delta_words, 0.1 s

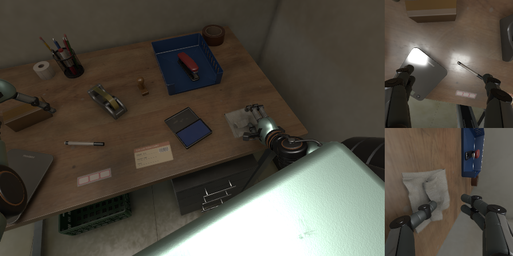R 207 586 426, -20 49 85, -12 -87 48, 45, tips 0 -32 145, 12 31 147, -12 31 147. L -494 487 350, 0 100 0, 88 0 47, 126, tips 0 75 145, 12 -74 147, -12 -74 147. Camera 647, 0 84 55, 100 0 0

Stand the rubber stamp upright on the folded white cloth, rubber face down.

R up 5 away 4 tipnear 6 cw 3 tipright 5 open 1t500501501i500501499m500501500 L down 1 away 1
